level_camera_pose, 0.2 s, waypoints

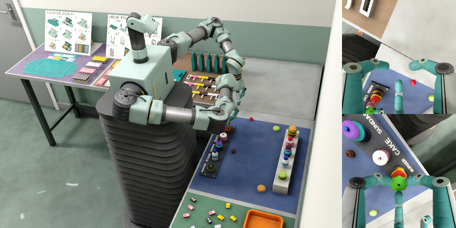R 144 1193 1391, 0 100 0, 5 0 100, 33, tips 0 -26 133, 22 12 132, -20 12 133. L 212 1196 1560, 0 100 0, 79 0 61, 46, tips 0 31 133, 27 -15 133, -27 -16 133. Base. Camera 1262, -7 62 78, 99 11 0
R536798598500600500505500600033t500500500i500500500m500500500 L553799640500600500579500561046t500500500i500500500m500500500 B500500500

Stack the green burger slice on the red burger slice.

R536802598500600500507500600018t500513492i483491488m516488488
